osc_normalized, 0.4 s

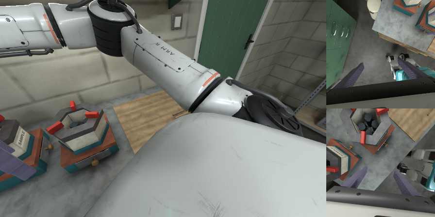R 485 -31 1062, -1 0 -100, -100 0 1, 100. L 348 310 1255, 0 0 -100, 0 -100 0, 128. Base. Head -62 41. Camera 109 -74 1351, 35 -66 -66, -88 -47 0

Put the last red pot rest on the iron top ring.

done
